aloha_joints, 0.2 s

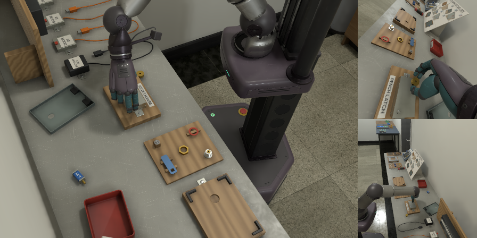R joints 26 40 57 94 2 48 -73, 491 217 62, 0 -1 -100, -2 100 -1, 29, tips 15 25 124, 24 69 126, 7 69 125, -10 40 63, -22 39 58. Torso joints 591. Base. Camera 526 983 1013, -14 -58 -80, -99 16 6
[0.459, 0.701, 0.996, 1.647, 0.034, 0.839, -1.266, 0.30, 0.015, 0.025, 0.124, 0.024, 0.069, 0.126, 0.007, 0.069, 0.125, -0.010, 0.040, 0.063, -0.022, 0.039, 0.058, 0.591, 0.000, 0.000, 0.000]

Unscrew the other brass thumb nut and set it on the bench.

[0.390, 0.458, 0.838, 1.869, 0.148, 0.441, -0.817, 0.31, 0.015, 0.024, 0.125, 0.024, 0.069, 0.126, 0.007, 0.068, 0.125, -0.010, 0.040, 0.065, -0.022, 0.039, 0.060, 0.591, 0.000, 0.000, 0.000]
